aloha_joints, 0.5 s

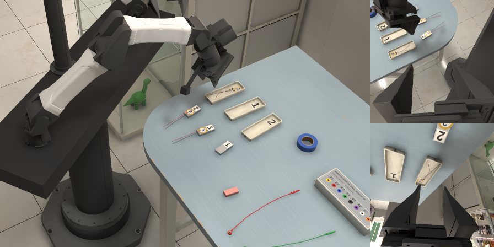R joints 46 51 53 49 75 -24, 421 116 106, 11 49 -86, -96 27 3, 44. L joints -21 -45 142 68 48 109, 243 215 230, 41 -56 -72, -82 -57 -2, 75. Camera 797 -1062 1225, -24 64 -73, 92 40 4
[-0.361, -0.778, 2.483, 1.191, 0.842, 1.902, 1.00, 0.807, 0.894, 0.933, 0.854, 1.306, -0.422, 0.59]

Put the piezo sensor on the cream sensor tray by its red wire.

[-0.361, -0.778, 2.483, 1.191, 0.842, 1.902, 1.00, 0.807, 0.860, 0.936, 0.920, 1.322, -0.409, 0.59]
